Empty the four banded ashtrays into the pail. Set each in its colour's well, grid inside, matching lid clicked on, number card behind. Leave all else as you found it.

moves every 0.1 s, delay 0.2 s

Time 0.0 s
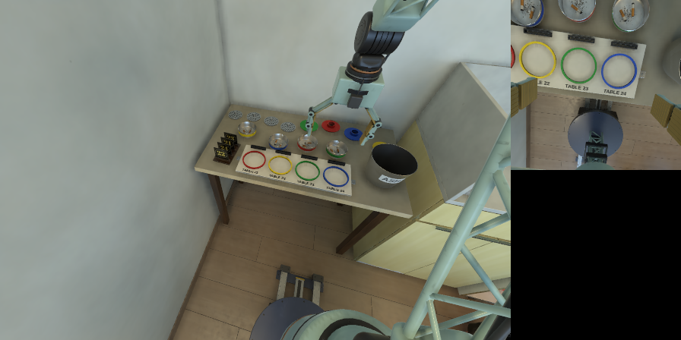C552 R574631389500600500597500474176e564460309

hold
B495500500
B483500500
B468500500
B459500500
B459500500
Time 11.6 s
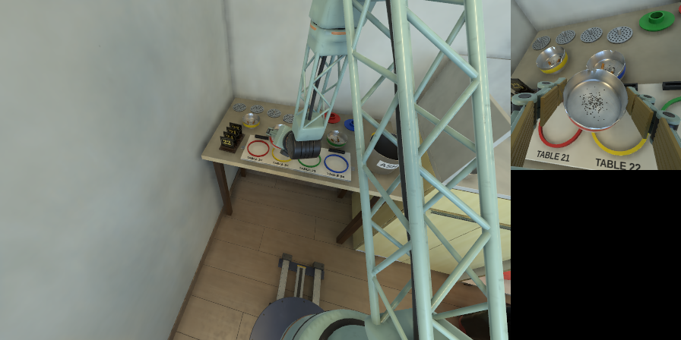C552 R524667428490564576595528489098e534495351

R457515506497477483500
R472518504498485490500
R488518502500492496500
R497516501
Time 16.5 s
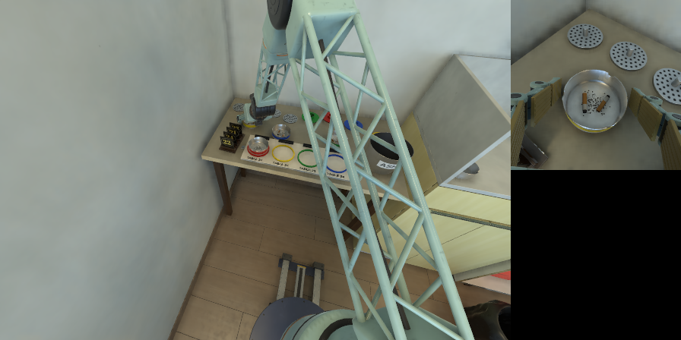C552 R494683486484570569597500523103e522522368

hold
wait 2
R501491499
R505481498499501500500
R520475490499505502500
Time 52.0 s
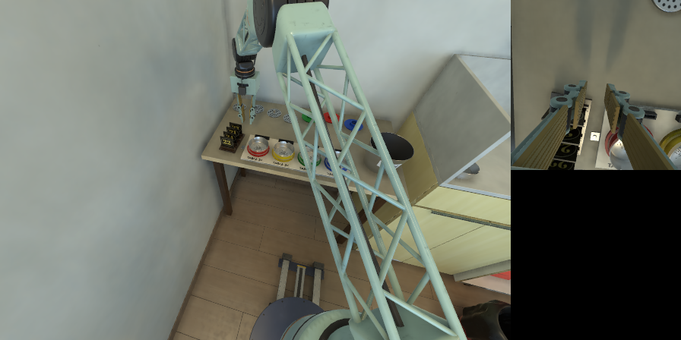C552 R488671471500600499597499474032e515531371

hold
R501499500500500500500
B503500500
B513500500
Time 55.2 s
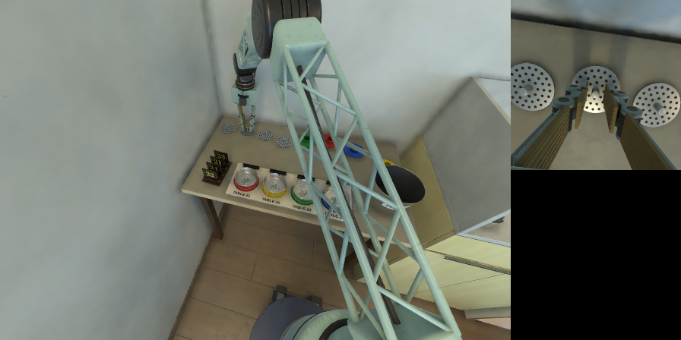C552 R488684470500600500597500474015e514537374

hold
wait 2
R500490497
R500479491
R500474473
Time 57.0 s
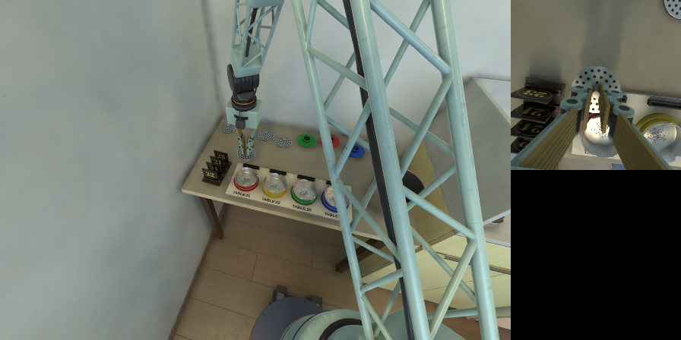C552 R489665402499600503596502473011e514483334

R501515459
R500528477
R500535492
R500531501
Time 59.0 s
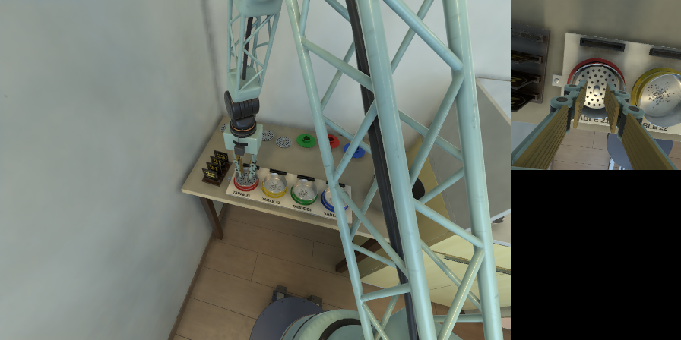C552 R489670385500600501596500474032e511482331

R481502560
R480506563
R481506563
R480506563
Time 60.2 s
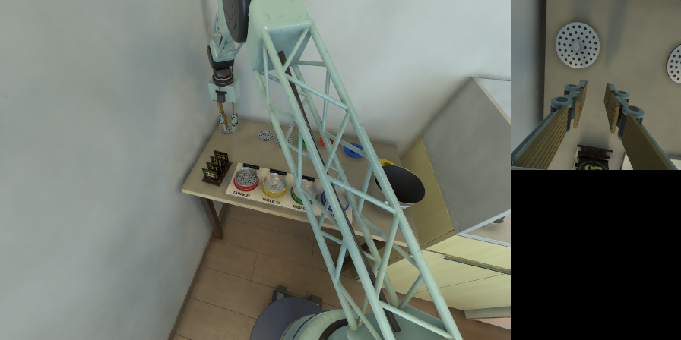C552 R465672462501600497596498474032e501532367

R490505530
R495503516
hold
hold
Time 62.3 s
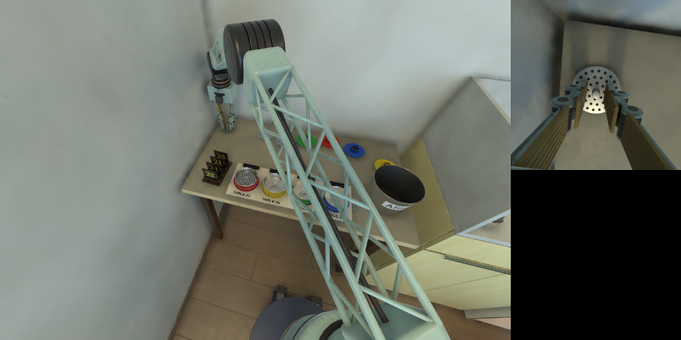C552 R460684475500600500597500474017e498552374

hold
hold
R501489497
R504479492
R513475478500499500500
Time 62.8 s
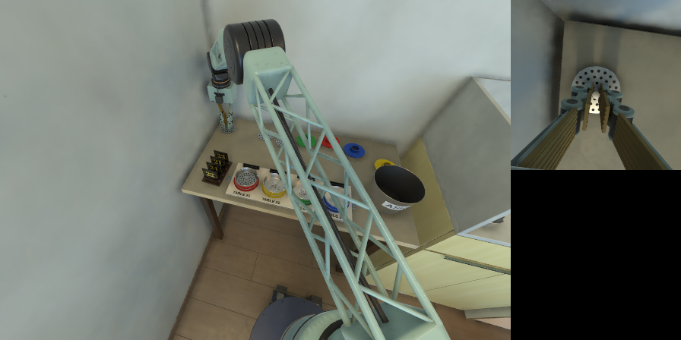C552 R460684475500600500597500474011e499550374

R521480465
R527484454
R530488449498499500500
R532493447
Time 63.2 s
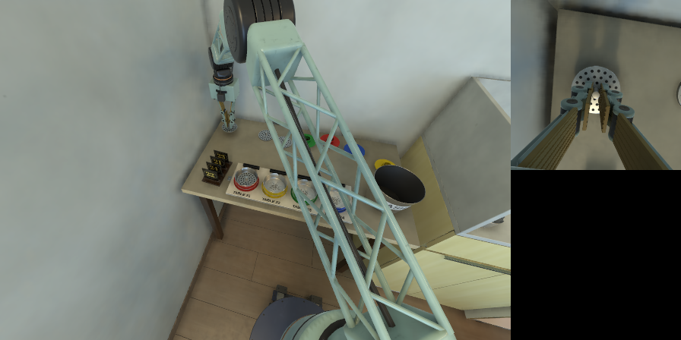C552 R467675464499600502597501475011e504527365

R533492446
R533492446
R532493447
R531493447
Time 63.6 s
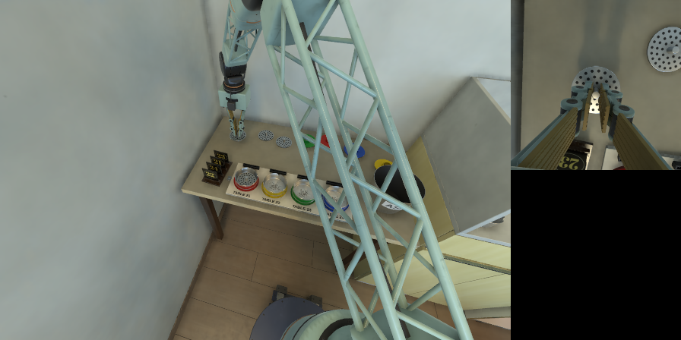C552 R481671440498600503597502476011e512505353

R532493447
R533493447
R532493448
R531493448
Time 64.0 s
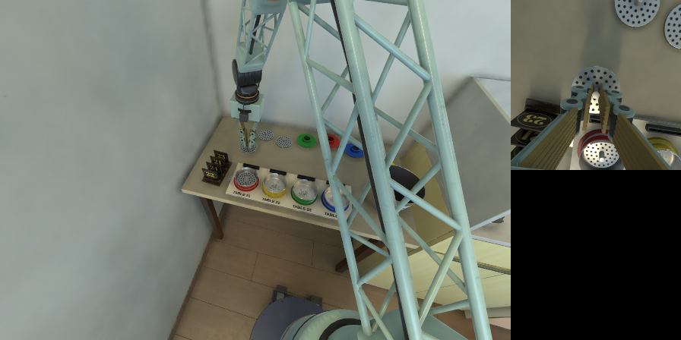C552 R495668417499600503597502476011e519489342

R532493447
R532495447
R532497447
R529505453497501498500
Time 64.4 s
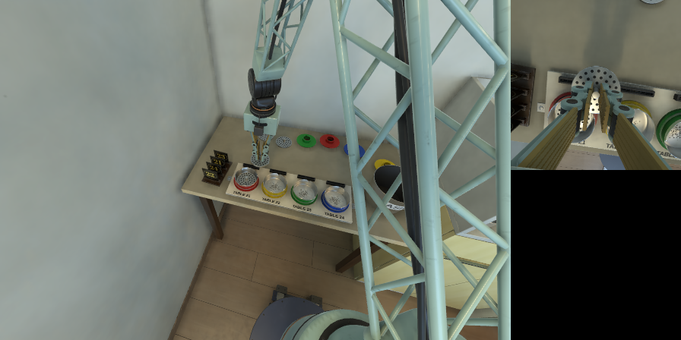C552 R509665393499600502597502476011e527477331

R524514461
R514527476497501499500
R506535491
R501532500
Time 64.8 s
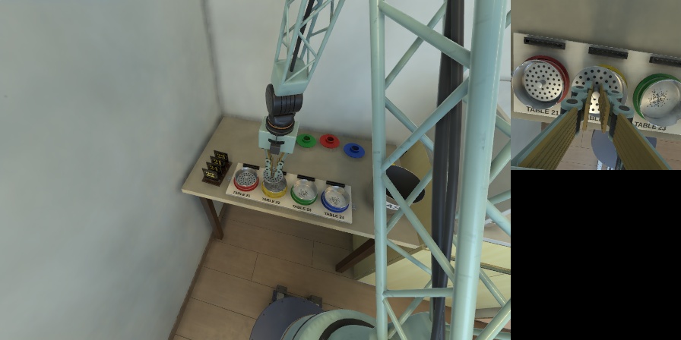C552 R520668374499600502597501475011e531476330

R500522501
R500510500
hold
hold
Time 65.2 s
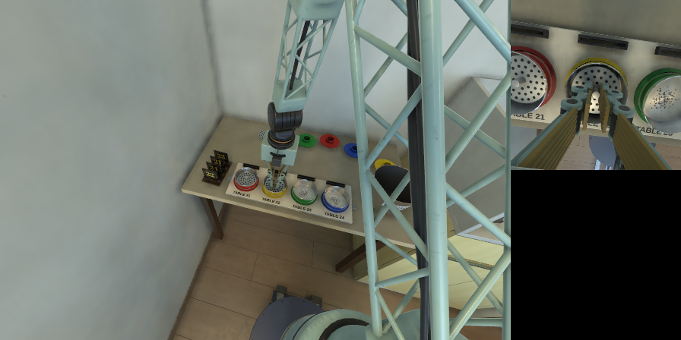C552 R521680373500600499597500474011e529483339

hold
R500500500500500500520
hold
hold
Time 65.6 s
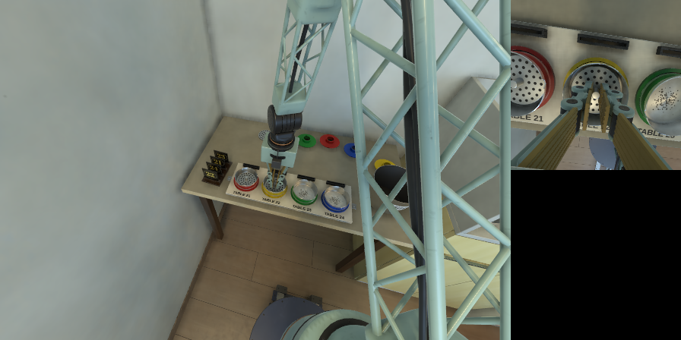C552 R521680373500600500597500474011e529483338

hold
R500499500
R500491500
R500481501
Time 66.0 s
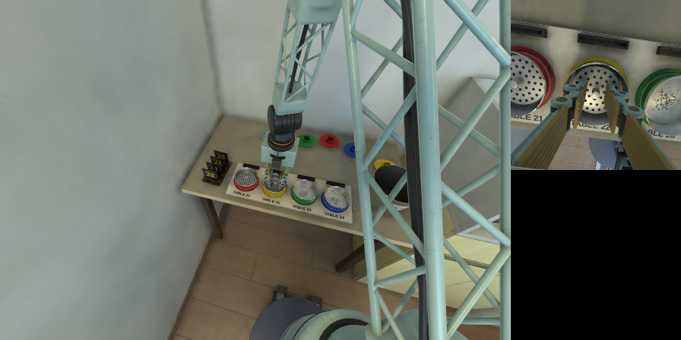C552 R521680373500600500597500474032e529483338

R500473507
R499473516
R498481532
R496492550
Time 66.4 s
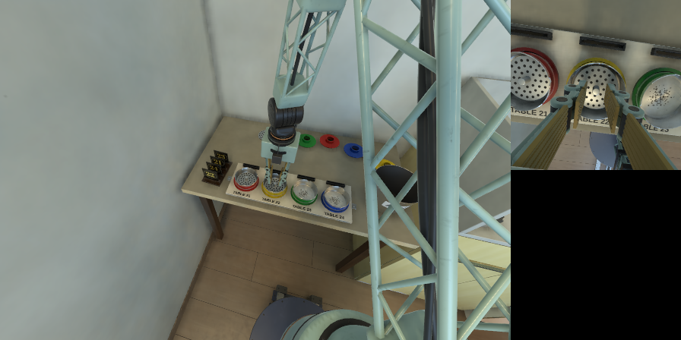C552 R521671375500600500597500474032e531477331

R495501559
R496505559500501500500
R496506560
R495506560
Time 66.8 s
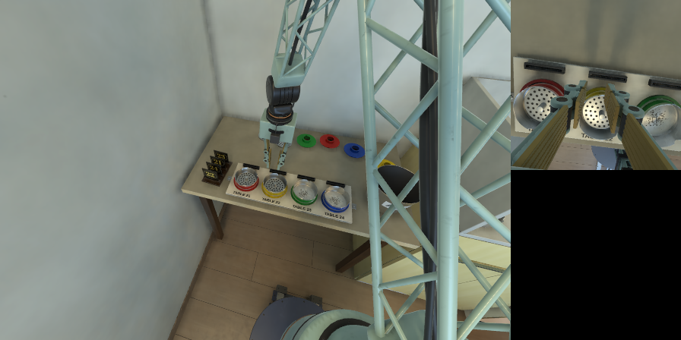C552 R519668396500600498597500474032e532484339

R495506560
R496506560
R496507560
R495507560
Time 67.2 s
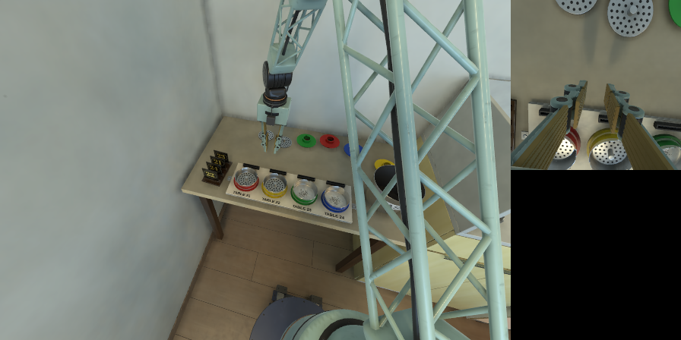C552 R517670422500600497596499473032e531496352

R495507559
R496507557503499500500
R497506547
R497505534
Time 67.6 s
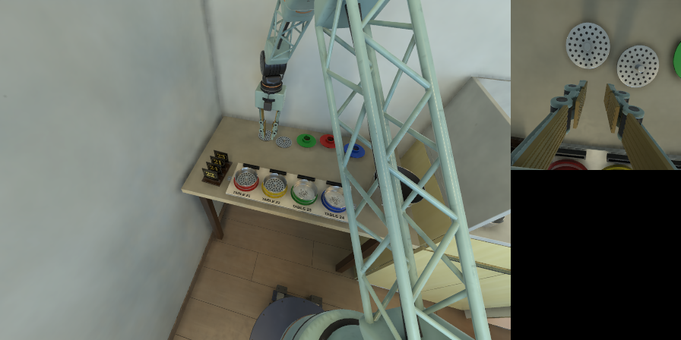C552 R516672447500600497596499474032e531512364

R498502519
hold
hold
hold
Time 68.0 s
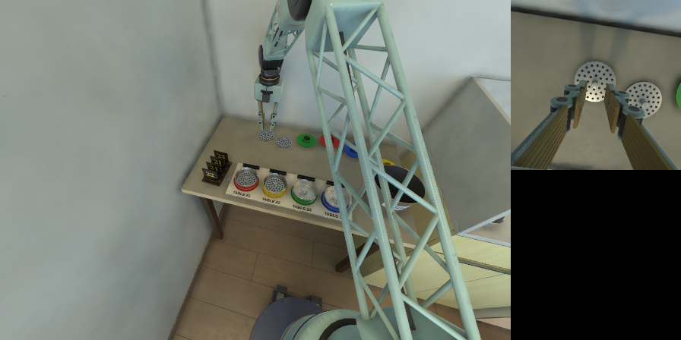C552 R515674460500600498597499474032e530519368

hold
hold
R499512500
R499523500
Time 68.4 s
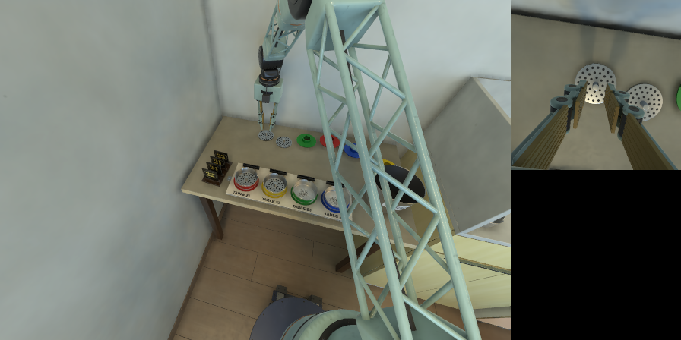C552 R515674460500600500597500474032e530518367

R499527500
R500520499
R500511499
R500504500
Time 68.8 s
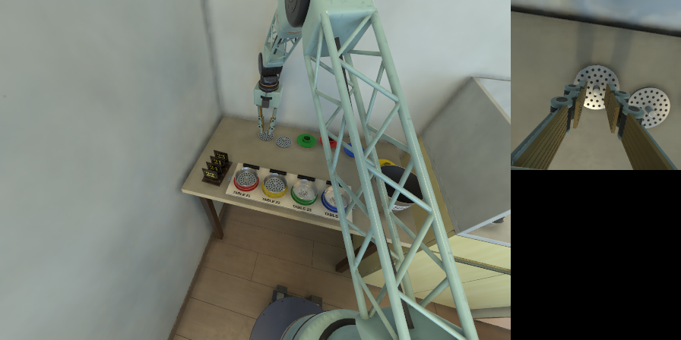C552 R514682460500600499597500474032e530524370

hold
R500500500500500500468
hold
hold
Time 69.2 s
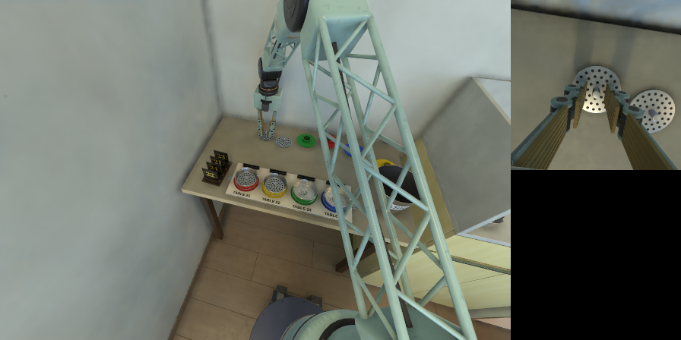C552 R514684460500600500597500474032e530524370

hold
hold
hold
hold
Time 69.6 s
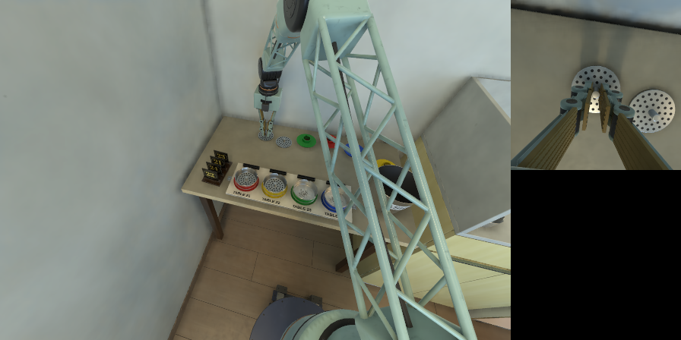C552 R514684460500600500597500474012e530524371

hold
R501489497
R503479492
R510474476
R517479459500499500500
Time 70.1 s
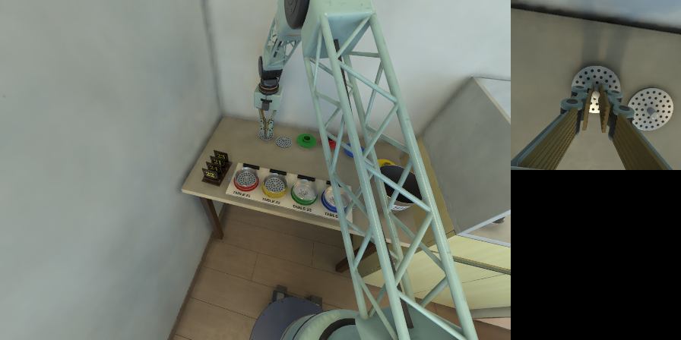C552 R515680458500600500597500474011e530520368

R521484448
R522488444
R523492444
R523492444496499499500
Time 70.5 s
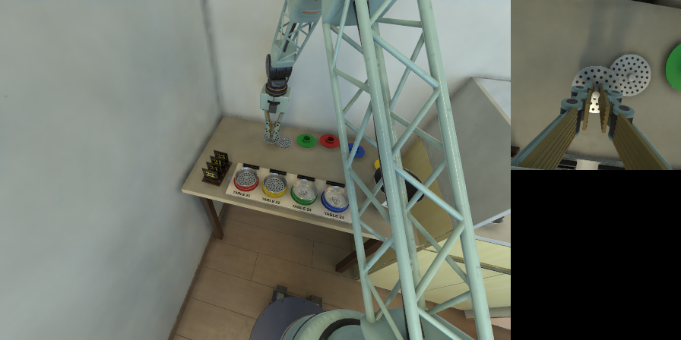C552 R523673437499600503597502475011e535501356

R522492444
R522492444
R523492443
R523492444
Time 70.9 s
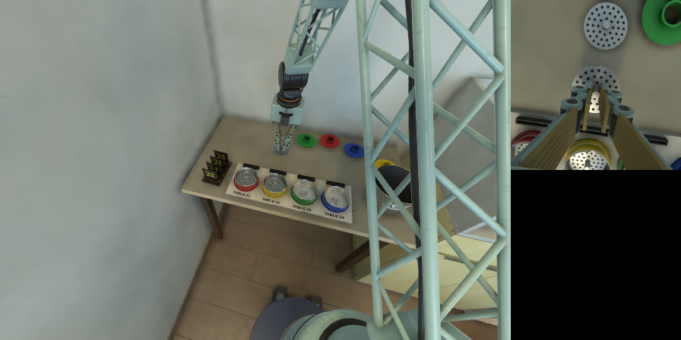C552 R533669412500600502597501476011e541487344

R523492444
R523493444
R523495443
R522498445497501499500
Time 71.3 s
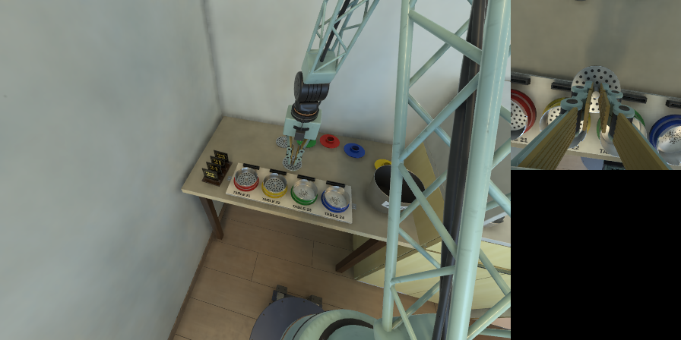C552 R543665387499600502597501476011e547475332

R519506452
R515516462497501499500
R509528479
R503535493498501500500
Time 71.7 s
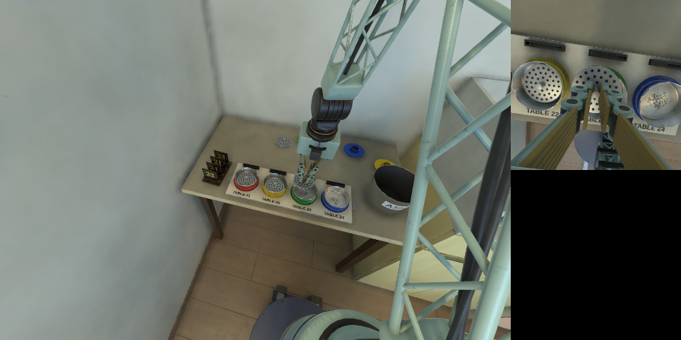C552 R552668366500600502597501475011e552471327

R500531500
R500519500
R500507500
hold
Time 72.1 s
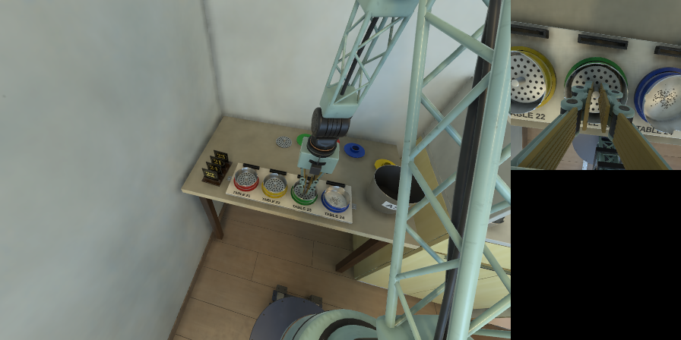C552 R552680364500600499597500474011e553480338

hold
R500501500500500500520
hold
hold
hold
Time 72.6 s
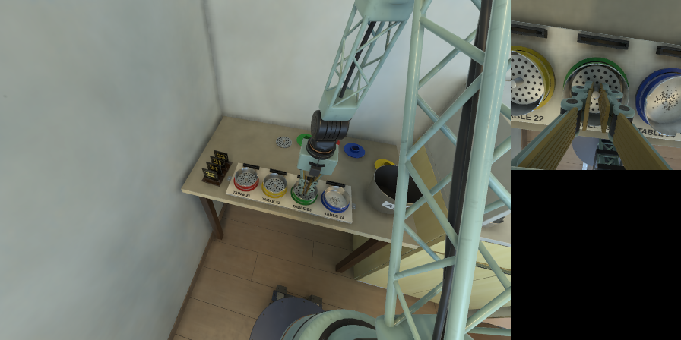C552 R552680364500600500596500474011e553481338

hold
hold
R500498500
R500487500
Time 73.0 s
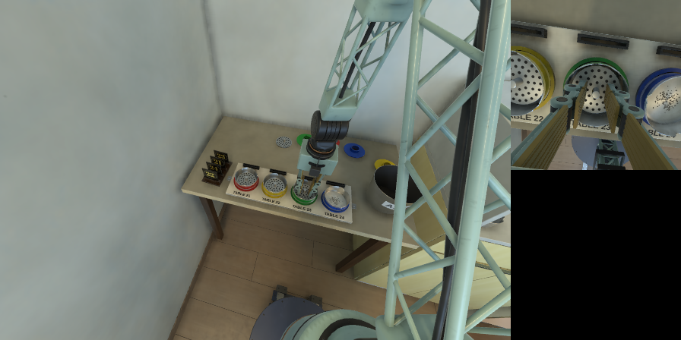C552 R552681364500600500596500474032e553481339

R500476502
R498471512
R495474527500499500500
R492486544
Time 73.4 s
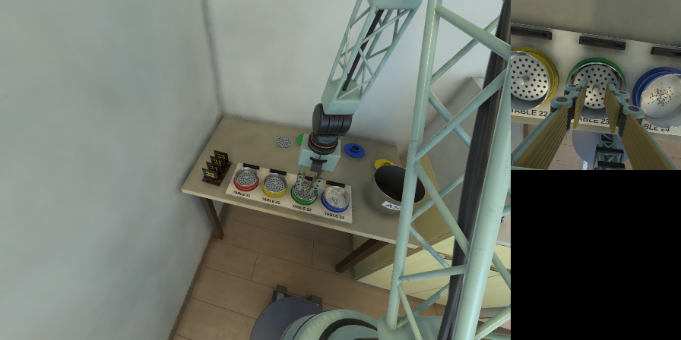C552 R552672367500600501596500474032e553474331

R490497558
R489505564
R489506564
R489506564
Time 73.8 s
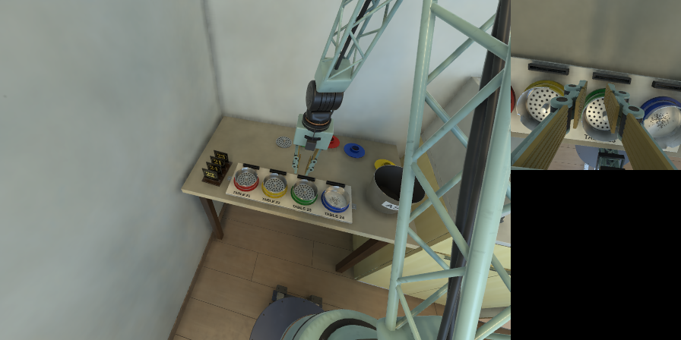C552 R548668389500600499597500475032e550479336

R489507565502500500500
R489507564
R488507564
R489507564
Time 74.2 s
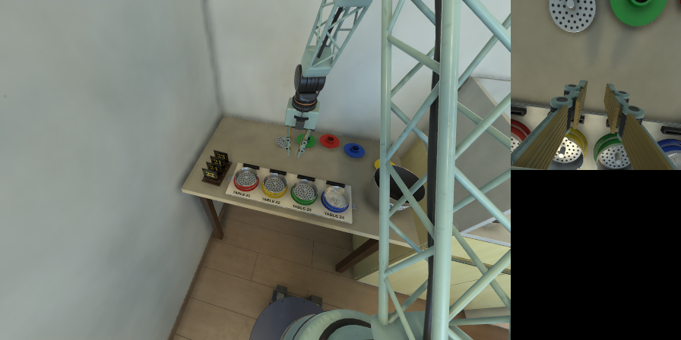C552 R543671417500600498597499475032e547491349

R490507561
R492506550
R494504535
R497503518
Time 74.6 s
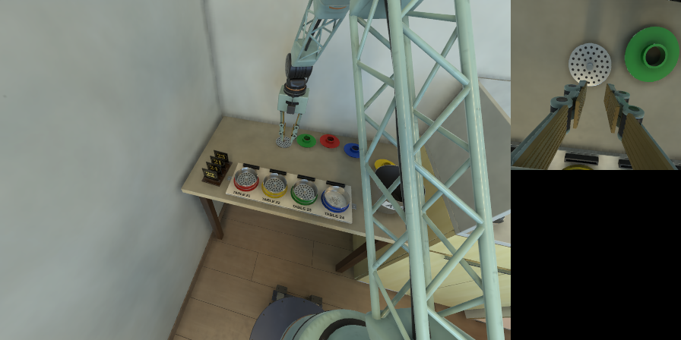C552 R539673442500600497597499475032e545505360

hold
hold
R499500500
hold
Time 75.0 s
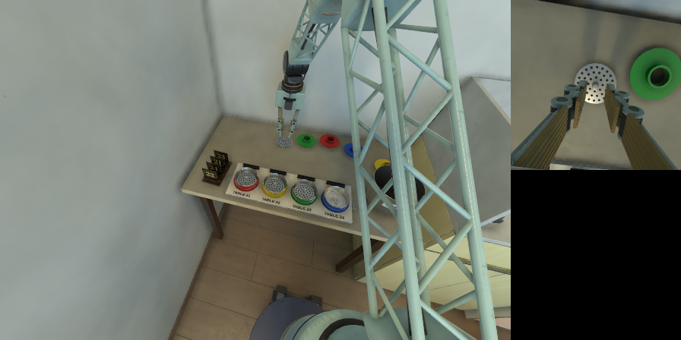C552 R538674447500600499597500475032e544508362

R500500500
R500506500
R500516500
R499524500
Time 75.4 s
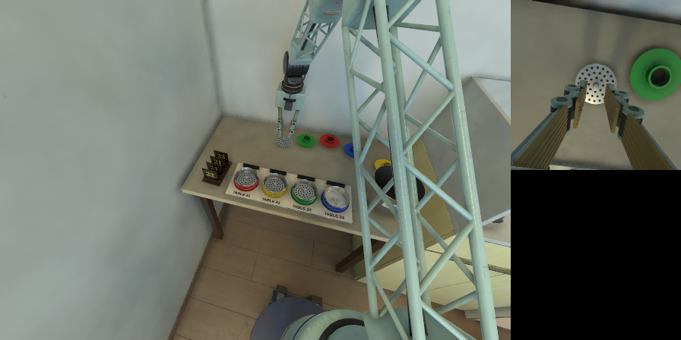C552 R538674447500600500597500475032e544508362

R500524500
R500517500
hold
hold
